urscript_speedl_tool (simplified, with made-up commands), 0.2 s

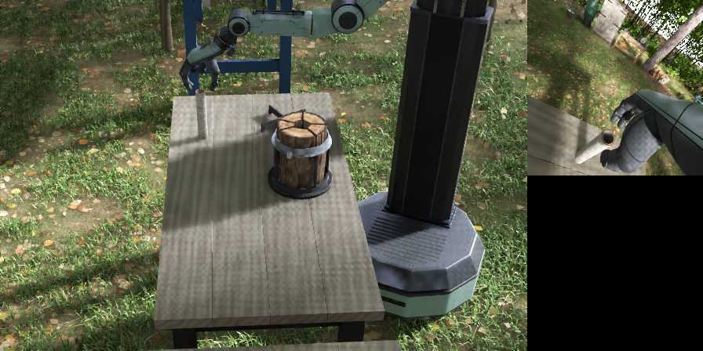R -210 1206 2167, -4 100 0, -99 -4 12, 56, tips 20 19 148, 31 94 150, 8 93 150, -13 49 79. Base. Camera 1412, 0 59 81, 100 0 0

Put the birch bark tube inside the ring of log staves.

speedl(in_tool([0.007, -0.001, 0.071, 0.00, 0.00, 0.00]), a=5)
rq_move(131)
set_thumb([0.000, 0.000, 0.000])
set_index([0.000, 0.000, 0.000])
set_middle([0.000, 0.000, 0.000])
set_ring([0.000, 0.000, 0.000])
set_base([0.000, 0.000, 0.00])
